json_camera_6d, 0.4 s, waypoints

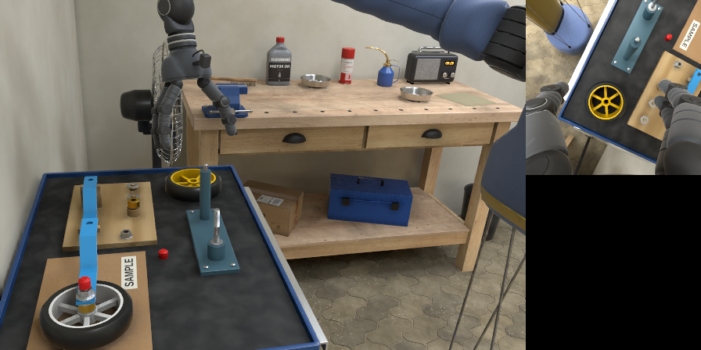R -141 -91 1121, 15 98 12, -79 19 -58, 148, tips 0 -86 177, 15 84 178, -15 84 178. Camera 531, 5 -92 -40
{"arm": {"position": [-0.141, -0.091, 1.121], "rotation": [0.587, 0.006, -0.810, -0.795, 0.193, -0.575], "gripper": 0.148, "thumb": [0.000, -0.086, 0.177], "index": [0.015, 0.084, 0.178], "middle": [-0.015, 0.084, 0.178]}}

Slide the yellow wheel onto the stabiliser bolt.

{"arm": {"position": [-0.157, -0.052, 1.189], "rotation": [0.854, 0.215, -0.474, -0.521, 0.324, -0.790], "gripper": 0.148, "thumb": [0.000, -0.086, 0.177], "index": [0.015, 0.084, 0.178], "middle": [-0.015, 0.085, 0.178]}}
